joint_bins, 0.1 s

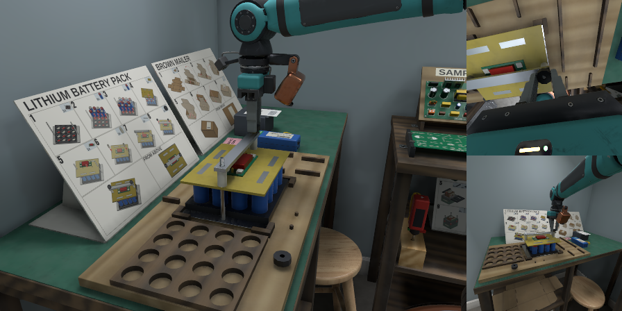R joints 3 -4 104 0 80 167, 609 -33 961, 0 0 -100, 16 -99 0, 27. Camera 289 711 1217, 42 -83 -38, -90 -45 -1

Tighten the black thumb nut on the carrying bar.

128 128 128 128 128 128 39
